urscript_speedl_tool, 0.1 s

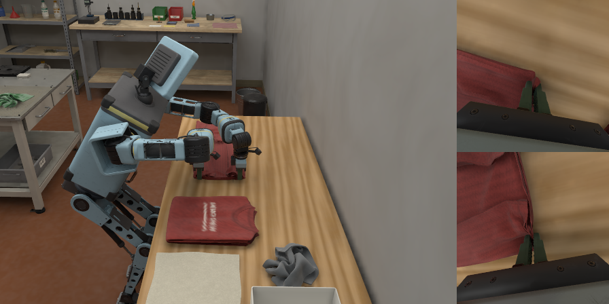R -115 1022 1563, -1 100 10, 2 10 -99, 6. L 77 1023 1567, 0 100 10, 3 10 -99, 6. Base. Camera 1041, 1 49 87, 100 -2 0

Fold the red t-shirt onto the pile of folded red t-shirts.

speedl(in_tool([0.004, -0.019, -0.084, -0.30, -0.02, 0.02]), a=5) # right
rq_move(238) # right
speedl(in_tool([-0.002, -0.015, -0.077, -0.31, 0.03, 0.03]), a=5) # left
rq_move(241) # left
set_base([0.000, 0.000, 0.00])
